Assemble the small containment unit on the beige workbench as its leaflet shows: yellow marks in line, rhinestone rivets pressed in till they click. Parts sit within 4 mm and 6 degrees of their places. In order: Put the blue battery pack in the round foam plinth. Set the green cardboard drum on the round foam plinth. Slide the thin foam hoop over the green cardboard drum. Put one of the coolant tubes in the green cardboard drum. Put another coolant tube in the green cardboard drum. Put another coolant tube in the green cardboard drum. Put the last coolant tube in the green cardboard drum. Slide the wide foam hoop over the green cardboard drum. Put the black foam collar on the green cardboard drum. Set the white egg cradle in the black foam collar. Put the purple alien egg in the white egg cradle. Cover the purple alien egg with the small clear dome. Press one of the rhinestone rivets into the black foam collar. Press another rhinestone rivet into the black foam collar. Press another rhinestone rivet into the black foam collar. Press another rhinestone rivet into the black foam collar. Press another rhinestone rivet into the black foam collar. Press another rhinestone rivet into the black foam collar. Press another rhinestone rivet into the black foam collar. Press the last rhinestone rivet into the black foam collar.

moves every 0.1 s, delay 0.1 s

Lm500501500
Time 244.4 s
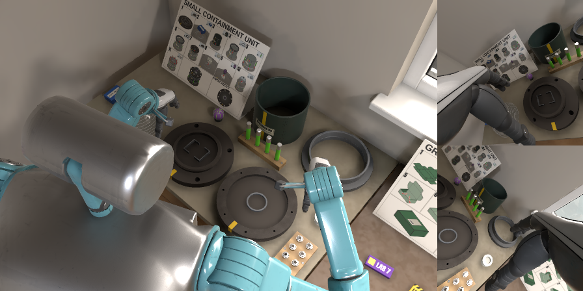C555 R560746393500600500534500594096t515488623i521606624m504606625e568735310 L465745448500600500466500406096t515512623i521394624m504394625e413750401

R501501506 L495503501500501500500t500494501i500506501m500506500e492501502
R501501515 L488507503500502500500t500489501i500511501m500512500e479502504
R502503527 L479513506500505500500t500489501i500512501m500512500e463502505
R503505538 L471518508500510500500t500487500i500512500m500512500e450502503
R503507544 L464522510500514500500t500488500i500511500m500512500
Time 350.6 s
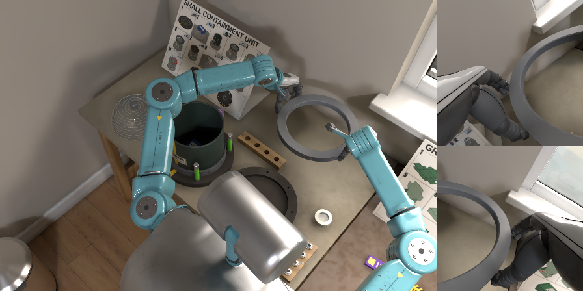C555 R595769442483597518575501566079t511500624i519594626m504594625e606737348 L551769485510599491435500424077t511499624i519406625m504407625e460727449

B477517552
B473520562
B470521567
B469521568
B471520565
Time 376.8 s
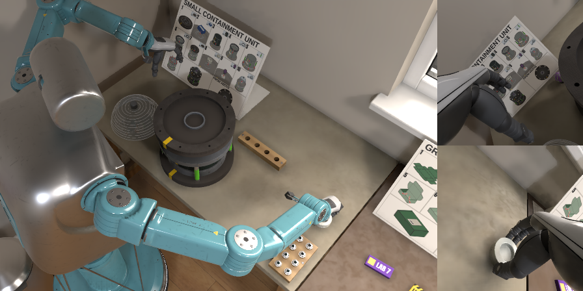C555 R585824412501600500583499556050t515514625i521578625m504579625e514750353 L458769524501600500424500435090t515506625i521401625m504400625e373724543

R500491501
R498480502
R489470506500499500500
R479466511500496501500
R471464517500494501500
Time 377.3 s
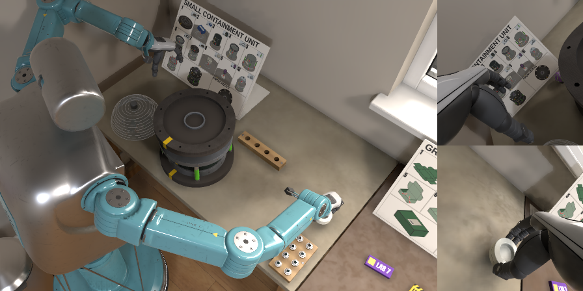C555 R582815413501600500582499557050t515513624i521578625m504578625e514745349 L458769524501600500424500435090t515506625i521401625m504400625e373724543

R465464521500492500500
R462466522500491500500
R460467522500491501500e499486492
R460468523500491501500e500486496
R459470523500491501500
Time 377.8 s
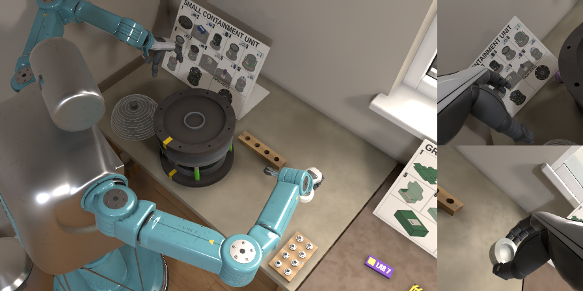C555 R564797424501600500573499568050t515513624i521578625m504578625e513738343 L458769524501600500424500435090t515506625i521401625m504400625e373724543

R458470524500491501500
R458471524500491501500
R459471525500490501500
R458472524500491501500
R457473524500491500500e504487514
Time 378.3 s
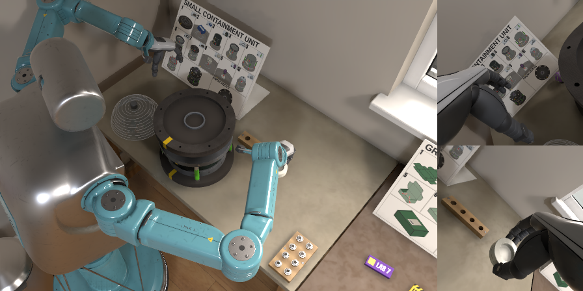C555 R542782437500600500561499579050t515513624i521578625m504578625e514734346 L458769524501600500424500435090t515506625i521401625m504400625e373724543

R457474525500491500500
R457475525500491500500
R457477525500491501500
R456478526500491501500
R455480526500491500500e503485532
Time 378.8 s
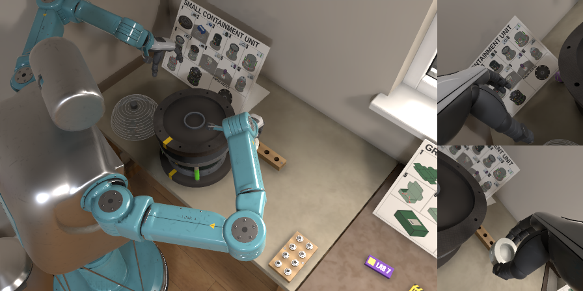C555 R520769451500600500548499588050t515513624i521578625m504578625e517728358 L458769524501600500424500435090t515506625i521401625m504400625e373723543

R454483526500491500500t500514498i500491499
R453487526500491501500
R452492527500491501500
R453498527500491500500
R457507525500492500500
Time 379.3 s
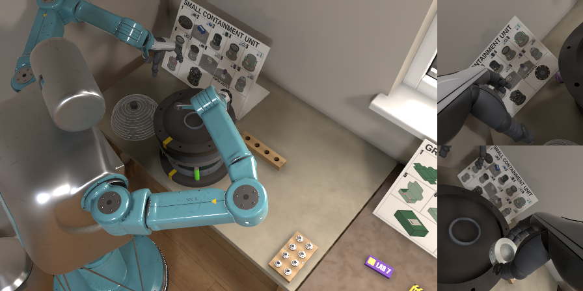C555 R498762464500600500534500594050t515513624i521578625m504578626e518723373 L458769524501600500424500435090t515506625i521401625m504400625e373724543

R463515521500493500500e495502532
R475520514e497506521
R486520508501498500500e498510513
R494514503e500507504
hold
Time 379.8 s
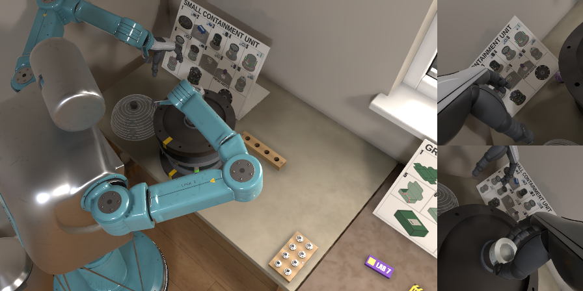C555 R482769473501600500525500597050t515513624i521578625m504578626e516725388 L458769524501600500424500435090t515506625i521401625m504400625e373724543

hold
hold
hold
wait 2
R501502501
R502504502
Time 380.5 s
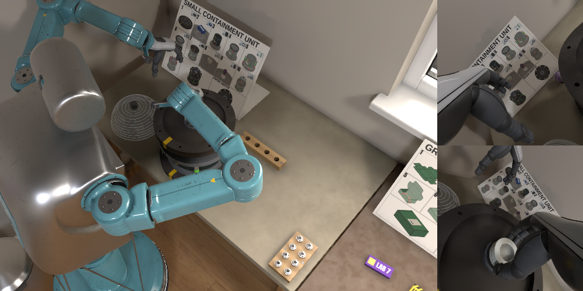C555 R481771474501600501525499597050t515513624i521578625m504578626e516725388 L458769524501600500424500435090t515506625i521401625m504400625e373724543

R501506501
R500506500
R500506500
R500505500
R500505500
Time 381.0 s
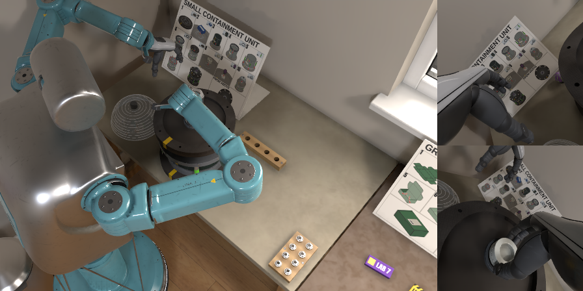C555 R482773474501600501525499597050t515513624i521578625m504578626e516727388 L458769524501600500424500435090t515506625i521401625m504400625e373724543

R500504500
R500504500
R500504500
R500500500
hold
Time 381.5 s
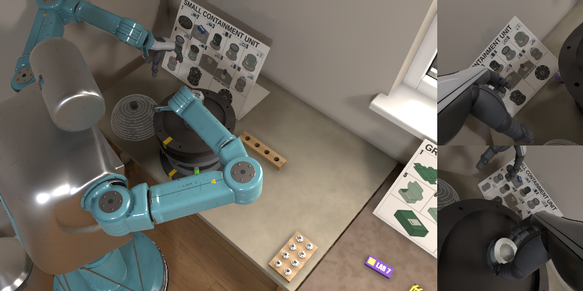C555 R482775474501600501525499597050t515513624i521577625m504578625e516728388 L458769524501600500424500435090t515506625i521401625m504400625e373724543

hold
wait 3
Rt502514499i499492499
Rt501507500i500496500m500498500
Rt500499500i501500500m500501500
Ri500501500
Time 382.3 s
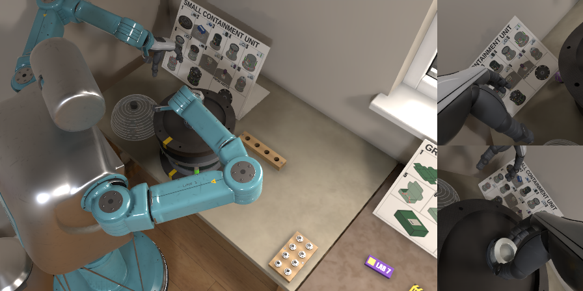C555 R482775474501600501525499597051t515512624i521578626m504578625e516728388 L458769524501600500424500435090t515506625i521401625m504400625e373724543

Rt500499500i500502500m500502500
Rt500499500i500502500m500503500
Rt500497500i500503500m500504500
Rt500495500i500506500m500508500
Rt500497500m500508500
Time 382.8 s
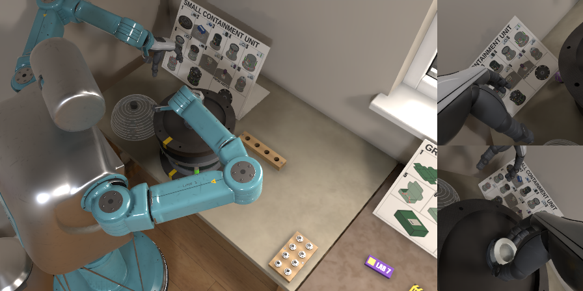C555 R482775474501600501525499597057t515509624i522581626m504581625e516728388 L458769524501600500424500435090t515506625i521401625m504400625e373724543

Rt500499500m500504500
Li500502500
R500495500m500499500 L504501499500501500500t500494500i500507500m500506500
R501486500 L512503498500503500500t500489500i500512500m500511500
R508482498 L518507497500508500500t500489500i500513500m500512500
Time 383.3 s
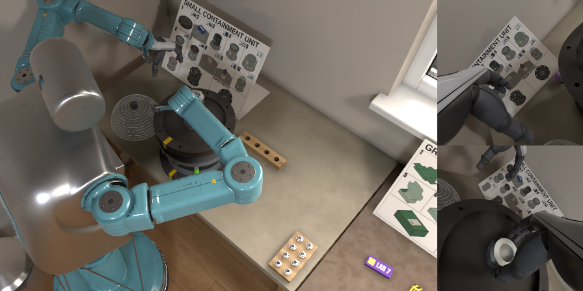C555 R482774474501600501525499597064t515507624i522585626m504587625e516728388 L458769524501600500424500435087t516505625i521403625m504401625e374724543

R518483495 L521510496500514500500t499490500i500512500m500512500
R531488492 L522512496500517500500t499490500i500506500m500506500
R544493490 L522514495500519500500t500497500i500504500m500505500
R553499488499500501500 L522516495500520500500t500498500i500502500m500504500
R556503487 L522516496500520499500t500498500
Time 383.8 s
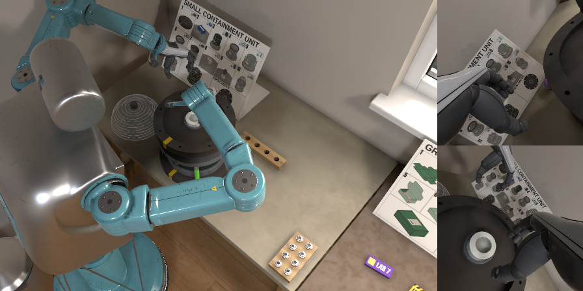C555 R497767470500600500525499597064t515507624i522585626m504586625e518726377 L470776522500600499409500459057t515490625i521418625m504417626e381728542

R554505488e502505476 L522517497500519499500t500493500i500505500
R552506488e501504480 L521518496500519499500t500499500i500501500e514506498
R545504490 L521518496500519500500t500497500i500502500m500502500
R535503492 L521517496500520500500t500501500i500498500m500501500
R521502495 L520519496500520499500
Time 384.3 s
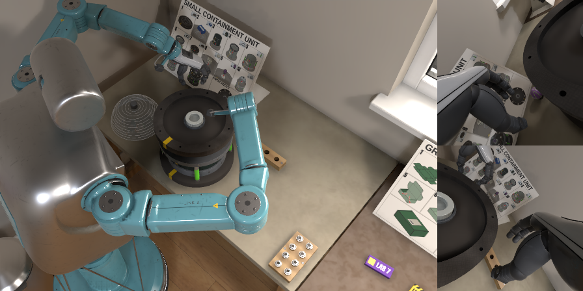C555 R523769464499600500524500597064t515507624i522585626m504586625e518729368 L481785519499600500400499493050t515486625i521421625m504420626e389732541

L520519497500519499500m500499500
L520519496500519500500
R500500500 L520519496500520500500
L519520496501520499500
L518520497501520499500
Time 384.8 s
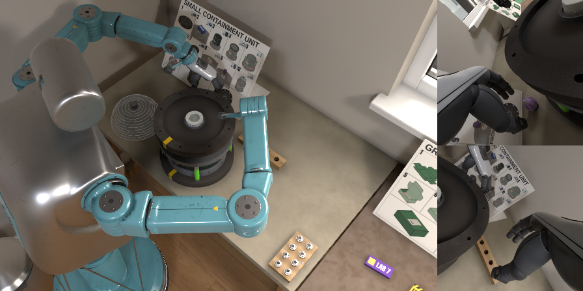C555 R527769463500600500524500597064t515507624i522585626m504586625e518730367 L492795517499600499404500529052t515487625i521420625m504420626e401739537

L517520497500519500500
L516521497500518500500
L513520498501515499500
L508520499501510499500
L504514499500505500500
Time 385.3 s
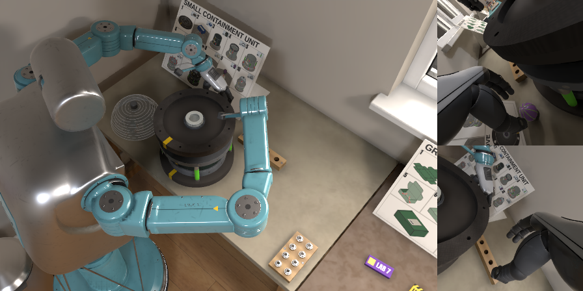C555 R527769463500600500525500597064t515507624i522585626m504586625e518730367 L500806516500600500418500557052t515487625i521420625m504420626e412748530

L502507499500502500500
hold
L500500501
hold
hold
L500501500
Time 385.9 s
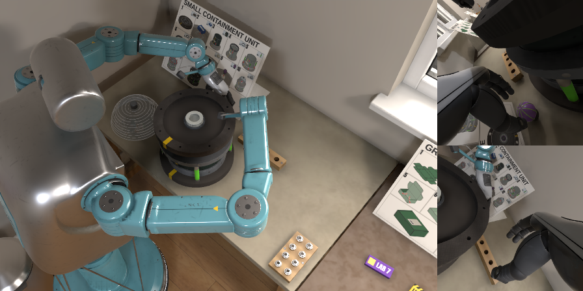C555 R526769463500600500525500597064t515507624i522585626m504586625e518730367 L501808515500600500419500559052t515487625i521420625m504420626e413749529

L500508499
L500516498e502505497
L500521499
L500522500
L500520500
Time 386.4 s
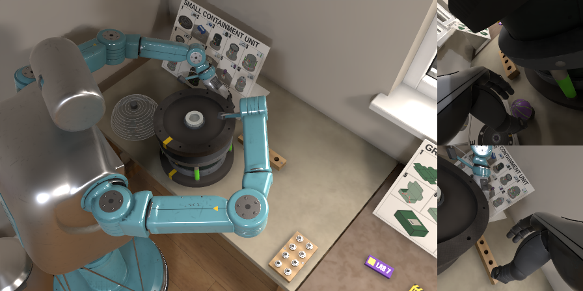C555 R527769463500600500525500597064t515507624i522585626m504586625e518730367 L501815515500600500419500559052t515487625i521420625m504420626e413752528

L500516499
L500509500501500500500
hold
hold
Lt500497500i500503500m500503500
Lt500495500i500505500m500505500
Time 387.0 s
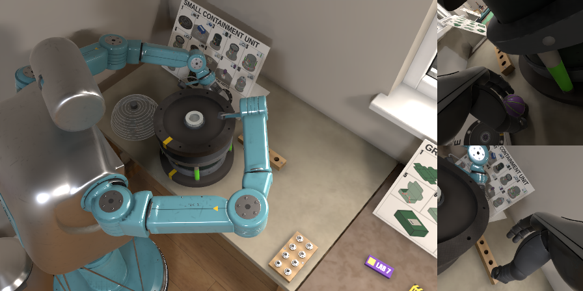C555 R526769463500600500525500597064t515507624i522585626m504586625e518730367 L501821515500600500419500559051t515486625i521420625m504420626e414755526

Lm500505500
Lt500495500i500505500m500506500
Lt500495500i500505500m500506500
Lt500495500i500505500m500506500
Lt500495500i500505500m500506500
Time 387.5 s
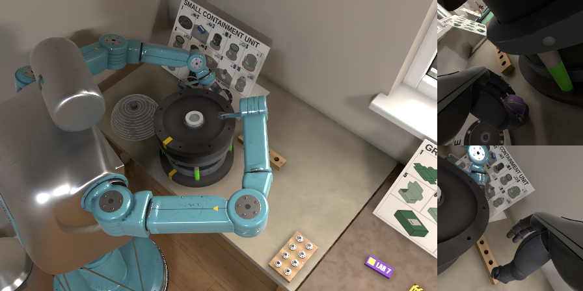C555 R527769463500600500525500597064t515507624i522585626m504586625e518730367 L501821515500600501419500559037t515480625i521428625m504428626e414755526

Lt500497499i500501500m500501499
Lt500492498i500503499m500502499
Lt501486497i500506498m500503498
Lt501486497i500508498m500505498
Lt501486497i500509498
